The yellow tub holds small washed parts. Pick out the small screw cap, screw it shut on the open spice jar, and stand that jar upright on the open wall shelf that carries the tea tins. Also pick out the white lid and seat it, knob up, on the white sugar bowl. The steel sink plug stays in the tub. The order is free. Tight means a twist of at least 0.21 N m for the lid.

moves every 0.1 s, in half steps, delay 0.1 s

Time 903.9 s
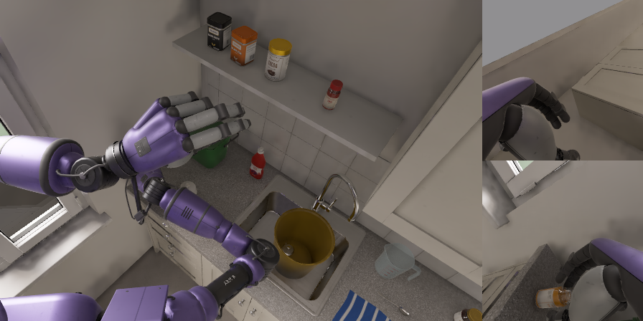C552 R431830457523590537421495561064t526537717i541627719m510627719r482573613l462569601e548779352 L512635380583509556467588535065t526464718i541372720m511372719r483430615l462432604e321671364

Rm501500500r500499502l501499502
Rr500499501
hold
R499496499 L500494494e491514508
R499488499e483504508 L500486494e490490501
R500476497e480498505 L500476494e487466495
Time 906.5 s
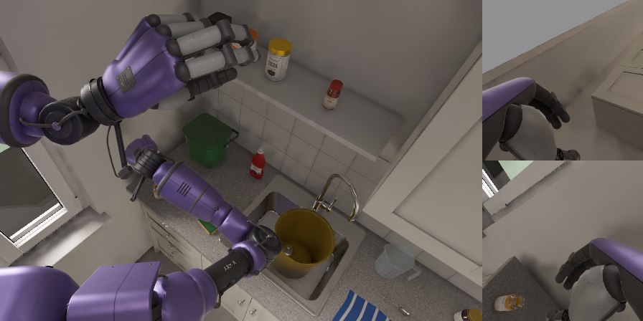C552 R430785457523590537421495561064t526537717i541627719m511627719r483570616l463568604e543745348 L512590380583509556467588535065t526464718i541372720m511372719r483430615l462432604e320608353

R500472497e480478505 L500470494e492496521
R500484497e479492507 L500482494e492510521
Le492524521
R500498497
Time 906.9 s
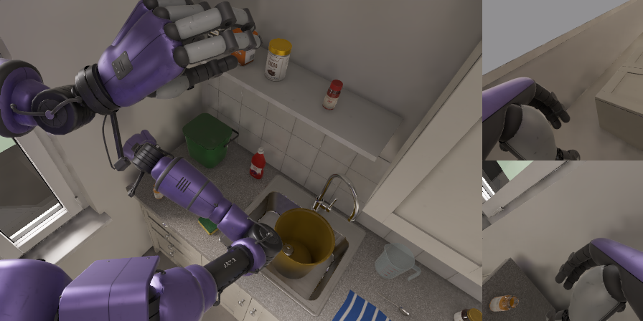C552 R431779457523590537421495561064t526537717i541627719m511627719r483570616l463568604e542739347 L512584380583509556466587535065t526464718i541372720m511372719r483430615l462432604e320601354

hold
hold
hold
Rt500499500i500501501
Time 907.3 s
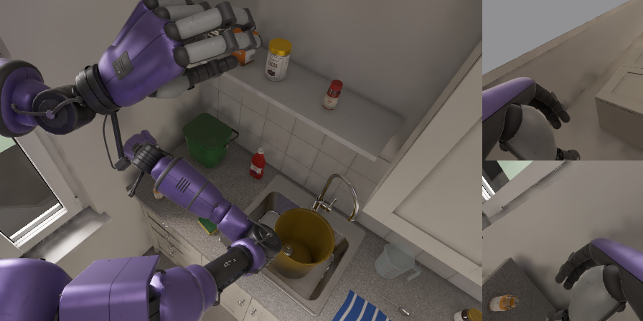C552 R431779457523590537421495561064t526537717i541627719m511627719r483570616l463568604e542740346 L512585380583509556467588535065t526464718i541372720m511372719r483430615l462432604e320601354

Rt500490502i498513503m498487493
Rt500471503i494526503m497467469
Rt501458501i492540501m499453437
Rt501458497i490535497m501466427
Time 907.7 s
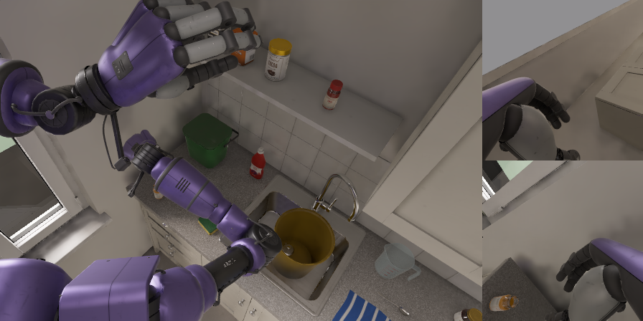C552 R431779457523590537421495561074t526525720i539641722m509610708r483570616l463568604e542740346 L512585380583509556467588535065t526464718i541372720m511372719r483430615l462432604e320601354

Rt501472496i491523496m502485453
Rt500486497i494513496m501498476
Rm501500490
hold
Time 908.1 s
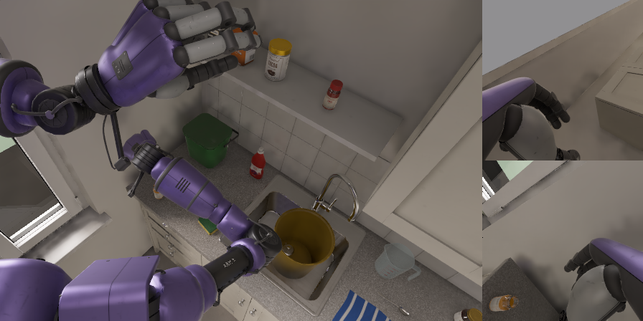C552 R431779457523590537421495561119t527482716i527679719m510576637r483570616l463568604e542740346 L512584380583509556467588535065t526464718i541372720m511372719r483430615l462432604e320601354

R509498495499502501500t499507502i499493502
R531500487494506500500t500515502i500489502 L500496494
R560504479492512500500t500514501i500489501
R583508474487516501500t500510500i500489500
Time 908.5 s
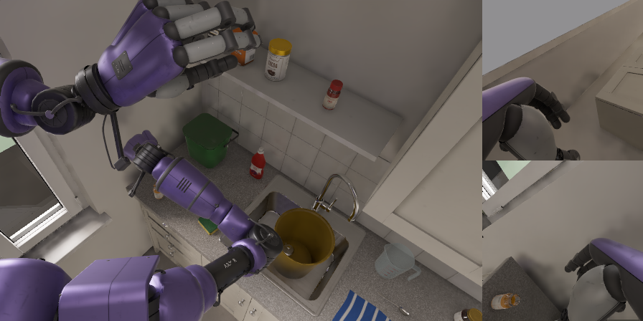C552 R433779456524590535422496563111t526489718i526674720m511576630r483570616l463568604e543739346 L511584380583509556467588535065t526464718i541372720m511372719r483430615l462432604e320601354

R598512470483518500500t500509499i500490499 L504504499497500503500
R603510468482520498500t500511500i500488500 L507524516491500508500
R603510468480520500500t500511500i500488500 L506544533484502512500
R603510468480518500500t500512500i500487500 L506564541478506515500e488542528
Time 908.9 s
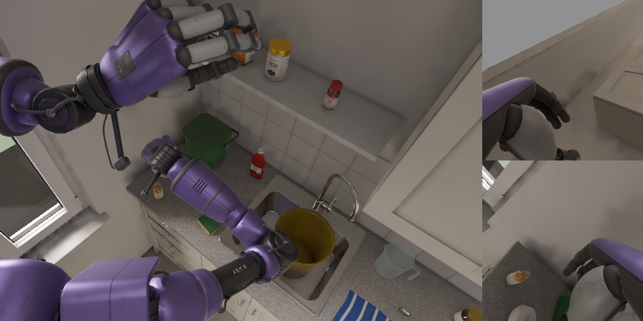C552 R453781450526594523431502572088t527504718i527660719m511576630r483570616l463568604e555734338 L512587382582513555464588532065t526464718i541372720m511372719r483430615l462432604e320601353

R604510470482518498500t500511500i500488500 L506578544474508516500e488548531
R604512467482518498500t500510500i500488500 L506588541471508516500e489562538
R604510467480516497500t500510500i500488500 L503592535467510515500e491576545
R604510467480516497500t500509500i500488500 L499596531466510511500e489592552
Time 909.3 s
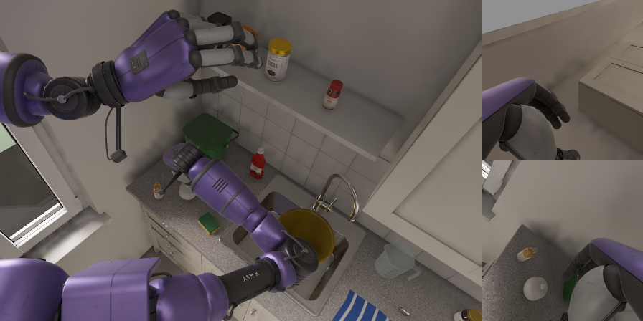C552 R474784442527596508440510579067t527517718i527644719m511576630r483570616l463568604e567725328 L514605392582533547455587518065t526464718i541372720m511372719r483430615l462432604e319605356

R604510470482516498500t500510500i500488500 L497600528466510508500e490610556
R605512468482514498500t500509500i500488500 L497602525466510502500e492628558
R604510467482514498500t500510500i500488500 L500604520466508499500
R604508467482514498500t500510500i500495500 L501606513468506495500
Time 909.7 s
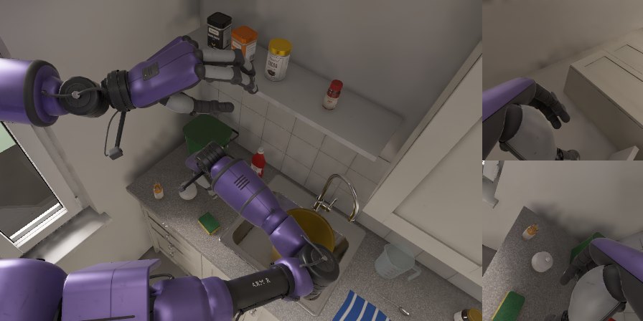C552 R496786435527596493448521583047t527529718i527628719m511576630r483570616l463568604e577714320 L514628398583548529450586499065t526464718i541372720m511372719r483430615l462432604e318620364

R604510467480512497500t500510500i500495500 L503604509469502491500e498662544
R600510468483510497500t500501500i500498500 L503604506469498488500e501654533
R594510468483508497500t501510498i501485498m500500497r500500497l500501498 L503600503471496487500e500650523
R591508468486508497500t500506499i500496499m499500500r500500499l501500500 L503594500475496485500e501660516
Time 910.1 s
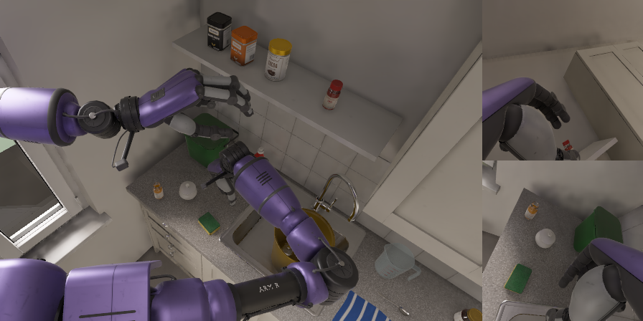C552 R518788427526594479455531583033t527540718i527621720m511576630r483570616l463568604e584703312 L514652400586549515455587479065t526464718i541372720m511372719r483430615l462432604e317646372

R587508469486508497500t501518497i501487497m500500497r500501497l501501497 L500594500475494485500
R590506472486508497500t499500501i498506501m500500502r500500502l501500501 L497590503475490485500
R588510471485506495500 L494596503475488485500e502664484
R590512469485506495500 L491596503475488485500e502660476
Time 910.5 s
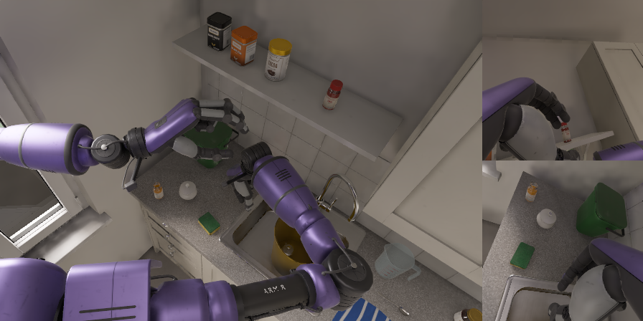C552 R536790421525591467459541582015t527552716i528611718m511576627r483571613l463569602e587694308 L514672401591541510466585459065t526464718i541372720m511372719r483430615l462432604e318676373

R590512467485506495500l500500501 L489600503475484485500e502658465
R593510467487506495500i500501500 L483600502476482484500e502652456
R590512467487504495500 L477602499478480485500e503644448
R588516465487504495500 L473606501478476488500e501632443
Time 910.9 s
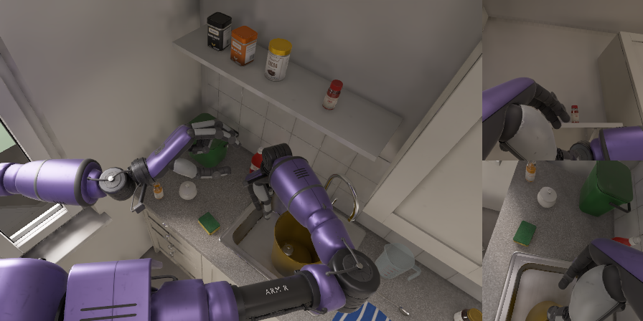C552 R556792414525586456463550578026t526545718i526618719m511576630r483570616l463568604e589689305 L511694403594532514482579441065t526464718i541372720m511372719r483430615l462432604e318708367

R587518467487506495500m499500500 L469604502478474488500e501618441
R586522465489504494500 L462602503478474488500e496604440
R581524466492502494500 L455596505476476490500e491590442
R576526466492502494500i500501500 L449594507476476492500e490578446
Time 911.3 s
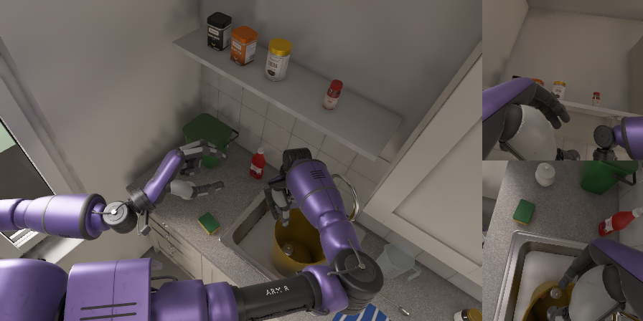C552 R574796407524581447466558574026t526545718i527618719m511576630r483570616l463568604e590687304 L504716405593526527502568426065t526464718i541372720m511372719r483430615l462432604e319735354

R569530468494502494500m499500500 L443590513476474492500e487566452
R560540467497500494500i500501500 L440586516478474494500e484558454
R549550470502498493500 L437580518479476495500e480550459
R532558472506496494500i501500500 L433578520479478495500e478540466
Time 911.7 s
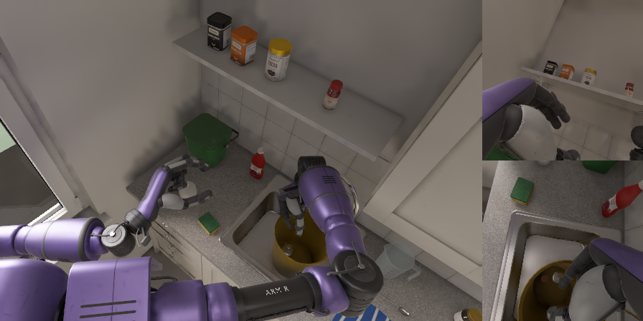C552 R590803401524578442468563571026t526545718i527619719m510576630r483570616l463568604e590688303 L491736408588526540522552418065t526464718i541372720m511372719r483430615l462432604e316752341

R517562478510496496500m499500500 L427574522479478495500e475524482
R509564483513498499500 L424572525479476498500e475518485
R509564486514500503500 L426570527479478498500e475522480
R509562489517502506500m499500500 L429566527480480497500e475522480
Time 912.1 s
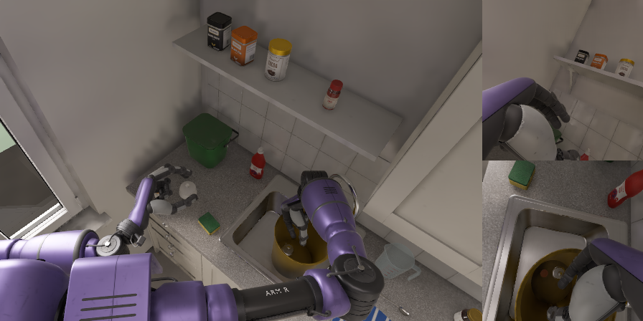C552 R595817397526580446468560573026t526545718i529619719m509576630r483570616l463568604e590688301 L475753413582529549538537415065t526464718i541372720m511372719r483430615l462432604e311760333

R509560492517504509500 L427568528483480500500e474520481
R507558493515506510500i500501500m498500500 L426568529484482501500e473516484
R506556494515506510500i501500500m499500500 L426570532483482502500e472512488
R506556494515506510500 L427570534483484502500e470508492
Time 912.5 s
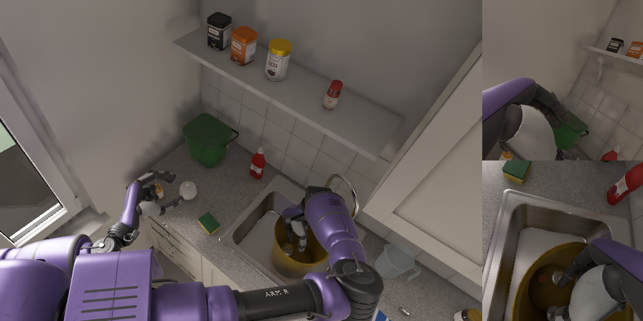C552 R596831396519586453467551579026t526545718i529619719m508577630r483570616l463568604e590690299 L459769419575535556550524417065t526464718i541372720m511372719r483430615l462432604e305767327

R506554494514506512500i501501500m499500500 L429570532483486502500e473514484
R504550493513508510500 L430570534484490504500e471516481
R506546494513508507500 L431572532484492504500e469508491
R503540494510506507500m499500500 L430570537487492504500e466498502
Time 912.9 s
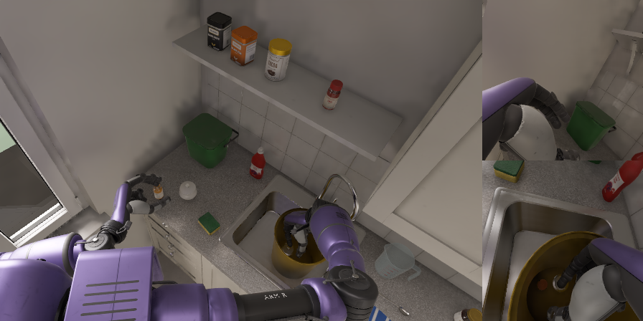C552 R597843397509591459467541585027t526545718i531619719m508577630r483570616l463568604e589697297 L443786427570543557557514419065t526464718i541372720m511372719r483430615l462432604e298771321

R503534494510504507500 L430568537487494504500e463494508
R502530496508504506500 L431566538486496503500e463492510
R503522494507502504500m499500500 L436560537489498503500e463490513
R502516493504502502500i501500500m498500500 L440550533489500503500e467488515
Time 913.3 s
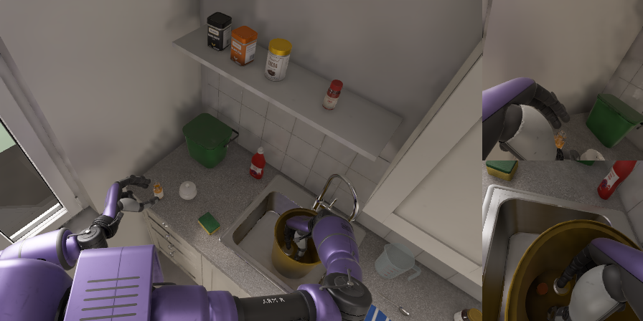C552 R598853397501594466468533589027t526545718i532619719m507577630r483570616l463568604e587706295 L426804437567551554560505420065t526464718i541372720m511372719r483430615l462432604e287771321

R502506496503502500500 L446542530491500503500e471486516
L456532526494500503500e477486516
Rm499500500 L461526520494500503500e484486515
Rm499500500 L474516514e491488514
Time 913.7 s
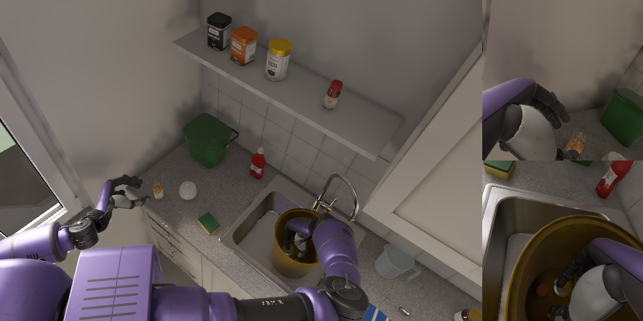C552 R598854397500594467468531590027t526545718i533619720m506577630r483570616l463568604e587707294 L416813442567554551559501420065t526464718i541372720m511372719r483430615l462432604e281770321

Ri500500499m498500500 L486506505
Ri501500500
Rm498500500
hold
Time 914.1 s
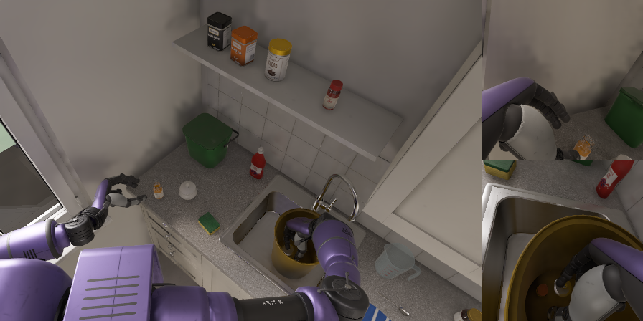C552 R597854397500594467468531589026t526545718i535619719m504576630r483570616l463568604e587707294 L413815445567555549559500419065t526464718i541372720m511372719r483430615l462432604e278769322

hold
hold
L501500499
L501500499
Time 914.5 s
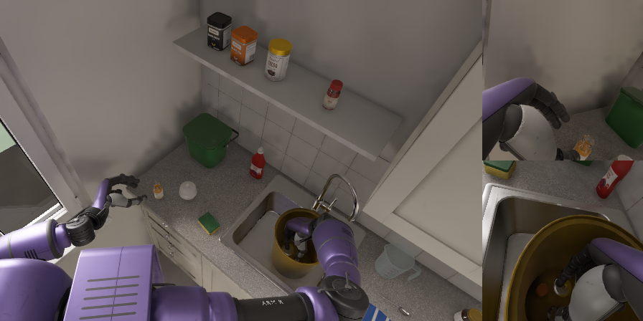C552 R598854397500594467468531589027t526545718i536619720m504576630r483570616l463568604e587707294 L413815445567555550560500420065t526464718i541372720m511372719r483430615l462432604e279769322

hold
hold
R499522493503496500500 L510514507
R497548489506492503500 L521532516
R493572487508490506500 L533546523e555494517
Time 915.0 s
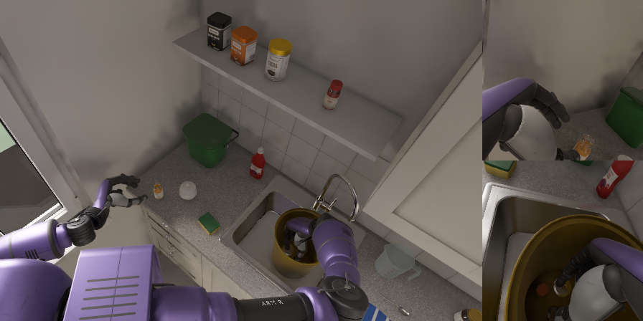C552 R598855397501595468467531589027t526545718i536619720m504576630r483570616l463568604e587708294 L414816446567555550559500420065t526464718i541372720m511372719r483430615l462432604e280769322

R492578491511492506500 L539550526e566492520
R485570493513494507500 L538548528500498500500e572490520
R482560495514496509500 L535542525e572486520
R484548498513498510500 L531534520e564476530
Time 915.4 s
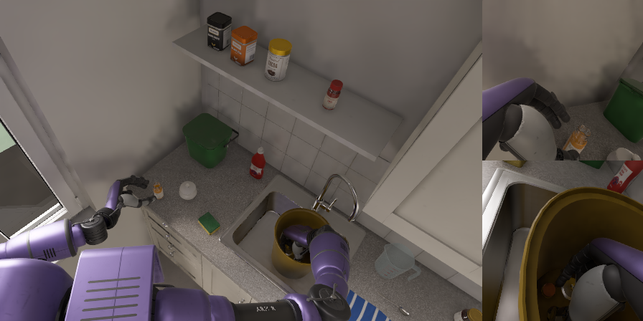C552 R595872396497597475460522589027t526545718i536619720m504576630r483570616l463568604e579725294 L422828452568555549559500419065t526464718i541372720m511372719r483430615l462432604e292769324

R484540498510500510500 L528528518e556466538
R486528500507500507500 L521520516e549470534
R487520498504500504500 L515512510
L506504503
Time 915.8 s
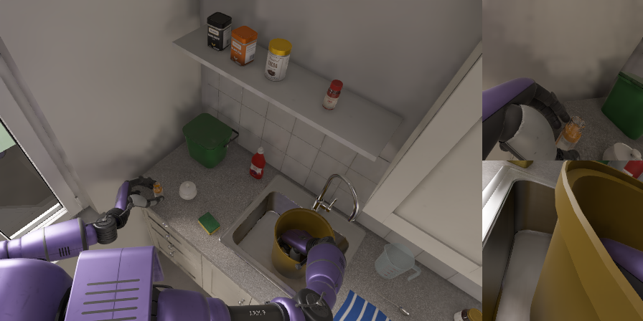C552 R592881398489598483457511590026t526545718i536619720m504576630r483570616l463568604e572737295 L428835457568554550559500420065t526464718i541372720m511372719r483430615l462432604e301766328

R494506494503502503500i497501500
Ri496502500
Ri495502500 Lt500494500i500505500m500504500
R499506493i494502500 Lt500486500i500513500m500512500
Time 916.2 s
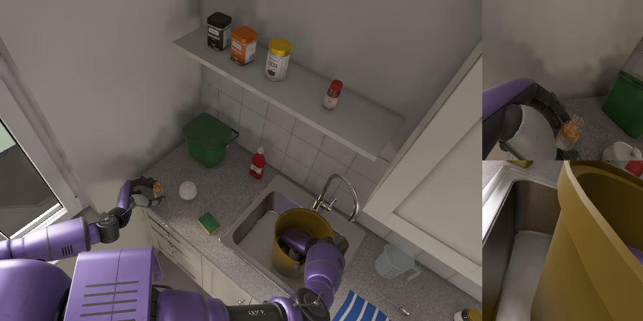C552 R591881398489598483457511590025t526545718i535617719m504576629r483570616l463568604e571738296 L429835458567555550560500420065t526464718i541372720m511372719r483430615l462432604e303765329

Ri494502500 Li500513500
Ri493502500 Lt500488500i500513500m500512500
Lt500503500m500512500
Ri492503500 Lt500501499i500501499m501500500
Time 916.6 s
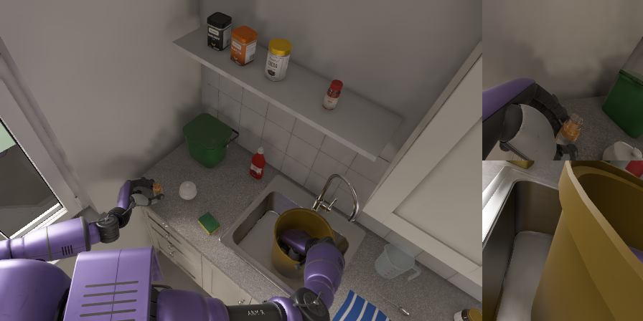C552 R591881398489598483457511589025t526545718i533618719m504575629r483570616l463568604e571738296 L429835458567555550560500420039t526451718i541386720m511385719r483430615l462432604e303765329

Lt501486496i499505498m500502498r500500498l501500498
Ri491503500 Lt503469492i498511496m500506496r500500495l501499495
Ri491503500 Lt504463489i498517495m499513494r500500495
Ri490503500 Lt504467490m499514494r500500495l501499496
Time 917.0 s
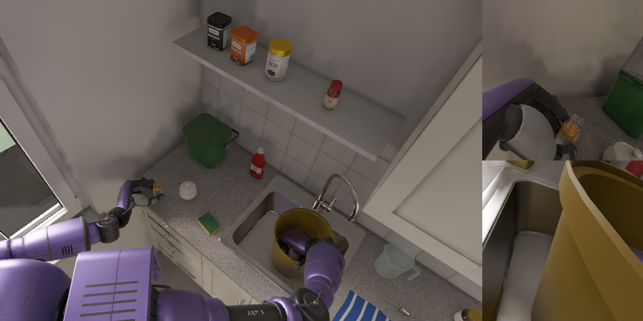C552 R591881398488598483456510589025t526545718i531618719m505574628r483570616l463568604e571738296 L429836458567555550560500420036t526449717i541388719m511386719r483430613l463431602e303765329

Rm498502502 Lt504467490i498519495m499516494r500499495l501499496
Ri491503500m498502502 Li497519494r500499495l501499496
Ri492504500 Lr500499495l501499496
Rm498502502 Lt504466489r499499495l500499496
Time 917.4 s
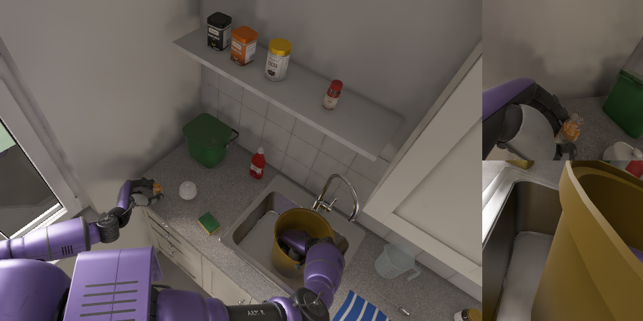C552 R591881398488598483457510589025t526545718i530618719m505574627r483570616l463568604e571738296 L429835458567555550560500420034t526449717i542388719m511387718r483429607l463430596e303765329

R503510494501502501500i492504501
R503512494500502503500t500504500i498501501m498503503 Lr499499495l500499496
Rt500512500i503492501
R503512492499502501500t500512500i504491500m498503504 Lt505466489m499514494r500498497l500499497
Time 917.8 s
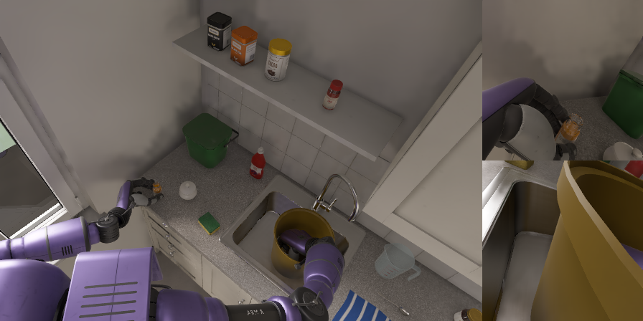C552 R591881398488598483457510590023t526546718i530617719m505573626r483570616l463568604e571738297 L429835458567555550560500420034t526449717i541388719m511387718r483428601l462428592e303765329

Rt500511500i503492500
Rt500500499i499501499m501503503 Lr500497499l500499499
Rt501504498i497498498m503502500r500500497l501500497
R499512487t502508497i497493497m504501496r500500495l501501495
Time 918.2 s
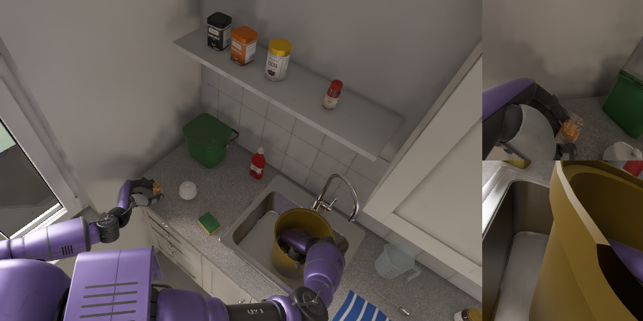C552 R591881399488598483457510590015t526554718i535615719m504575628r483570616l463568604e571738297 L429835458567555550560500420034t526449717i541388719m510388718r483426598l461427589e303765329

Rt502509498i497491498m503499494r500500495
Rm502500494r500500495l501501496
Ri498493499m502500494r500501495l501501496
Rm502500495r500501495l501501496
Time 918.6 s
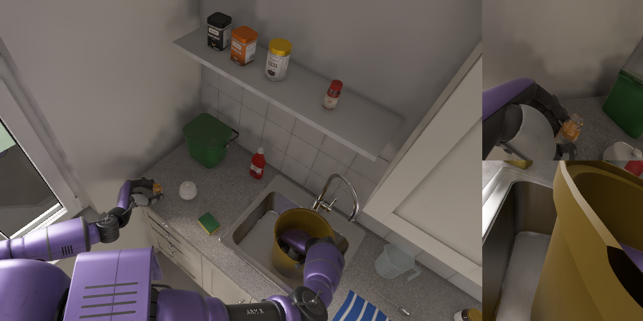C552 R591881399487598483457510590013t526555717i531613719m508574622r483570610l463570599e570739297 L429835458567555550560500420034t526449717i541388719m510388718r483425598l461427589e303765329

Rt501509498i498493499m502500495r500501495l501501496
Rm501500495r499501495l500501496
R504508490m501501495r499501495l500501496
R507496493497502497500m500502496r499501495l500501496
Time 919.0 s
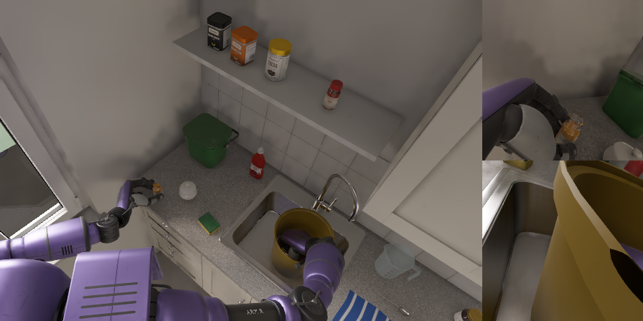C552 R590881399487598483457510590014t526554717i529613719m510575615r483571604l463571594e570739298 L429835458567555550560500420034t526449717i541388719m510388718r483425598l461427589e303765329

R513476496496502496500m499502498
R517448500493502493500t500510498i500491498m501503498r500502497l500501498
R514422503490500490500e535438516
R514404497488496484500e545414515
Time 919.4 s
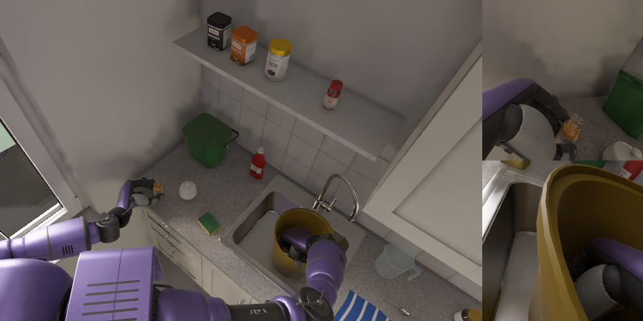C552 R593877399490597480458514590014t526555717i528614719m510577611r483572599l462572590e574734295 L429836458567555550560500420034t526449717i541388719m510388718r483425598l461427589e303765329

R514396492488492479500t499510497i501490497r499503499e546402514
R512392486489488480500e539398515
R507390485491488481500
R502388493492488483500
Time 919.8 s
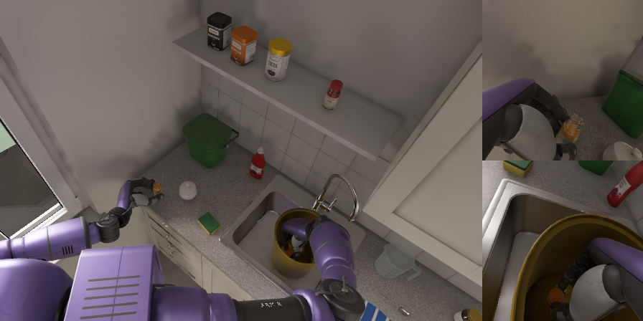C552 R596856398507596471457529586015t525555717i527613719m512579610r482575598l461573589e587707294 L429836458567555550560500420034t526449717i541388719m510388718r483425598l461427589e303765329

R494388503495490486500
R490388510496492490500
R484390515497494491500
R475394521499496496500
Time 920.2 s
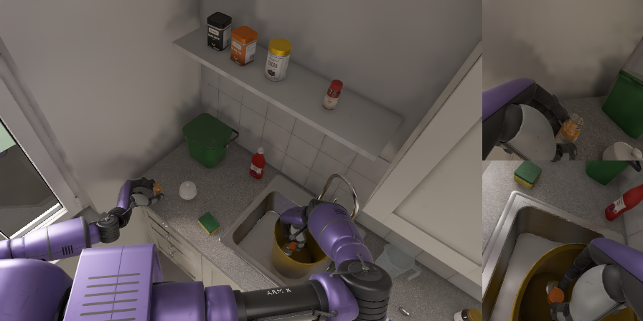C552 R594829400523592470455538581015t524555717i527613719m512579610r482575598l461573589e593674297 L429836458567555550560500420034t526449717i541388719m510388718r483425598l461427589e303765329

R464402526500496497500
R447412531499496499500t499511497i501491498
R430426534500494500500
R419444536500494503500 L500498497
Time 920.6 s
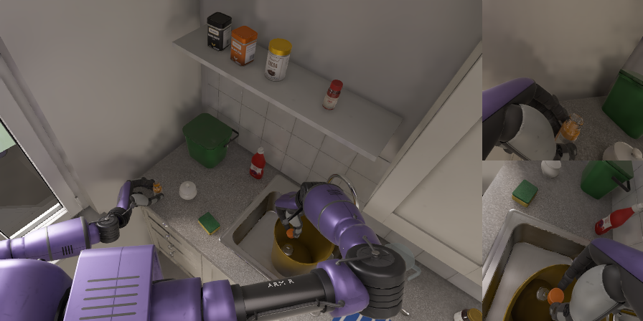C552 R586812405527592471455539580015t524555717i527613719m512579610r482575598l461573589e593664298 L429836458567555550560500420034t526449717i541388719m510388718r483425598l461427589e303765329

R412458535498494504500
R407468533498492507500
R403476535500492508500
R400484535500492508500
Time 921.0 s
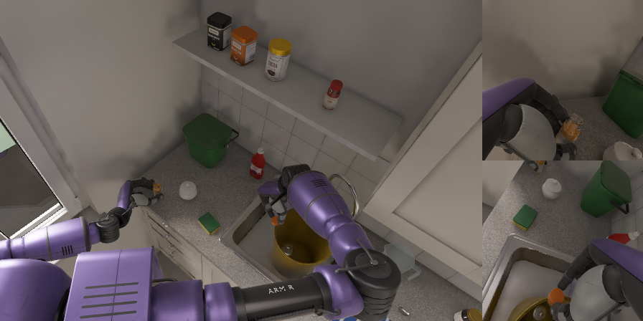C552 R567802414527592472450538578015t522555717i527613719m512579610r482575598l461573589e592675299 L429836458567555550560500420034t526449717i541388719m510388718r483425598l461427589e303765329

R397490535500494508500
R397492535500492508500
R399494533500492508500
R397496532500490508500
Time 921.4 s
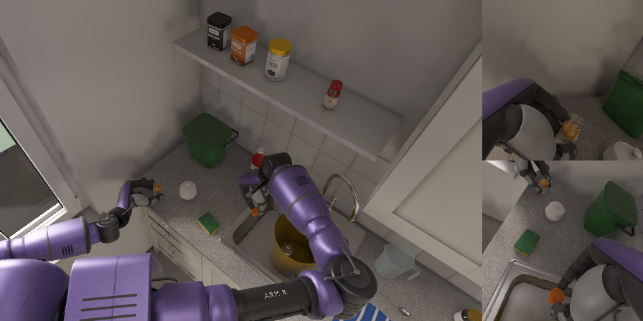C552 R545800422523593472444536574015t522555717i527613719m512579610r482575598l461573589e588697305 L429836458567555550560500420034t526449717i541388719m510388718r483425598l461427589e303765329

R399496530503490509500t502506499i500494499
R399496530503490509500t502508499i501493499 Li497520494m500513495r499499499
R399494530501488510500t502509498i501491498
R399496530503488511500t501508498i501492498
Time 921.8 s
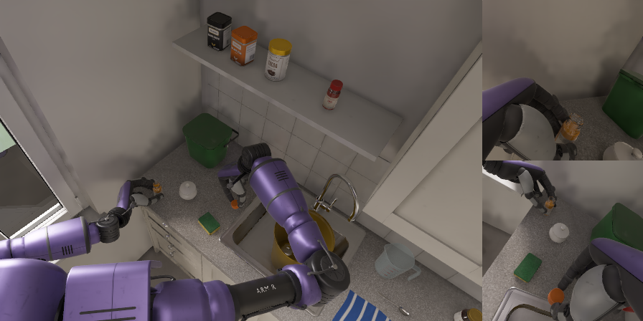C552 R519799431520594473435533569015t523555717i527614719m512579610r482575598l461573589e576717319 L429836458567555550560500420034t526449717i541388719m510388718r482425598l461427589e303765329

R400496532504488510500t501509498i501491498
R400496529504486510500t501510498i501490498
R399496530504484510500
R399496530504484510500t501510497
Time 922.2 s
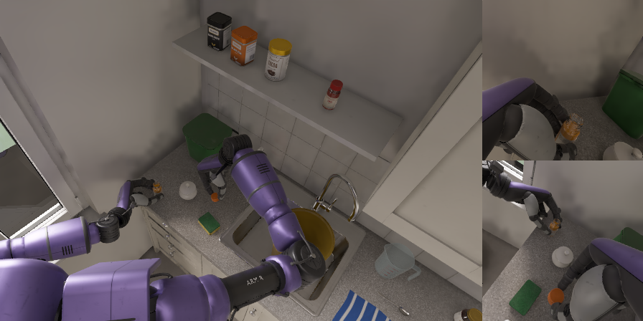C552 R499799437517595475428529562015t522555717i527613719m512579610r482575598l461573589e567725328 L429836458567555550560500420034t526449717i541388719m511388718r482425598l461427589e303765329

R399496530503484511500
R400496529503484511500
R402496530504482510500
R399496530505482511500
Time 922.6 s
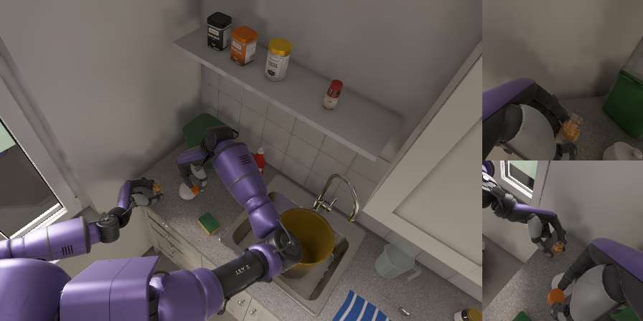C552 R477799445513596476418524552015t522555717i527613719m512579610r482575598l461573589e554732341 L429836458567555550560500420034t526449717i541388719m511388718r482425598l461427589e303765329

R399498530504482513500
R400502529503482511500
R402506530503482511500
R409510529504484510500
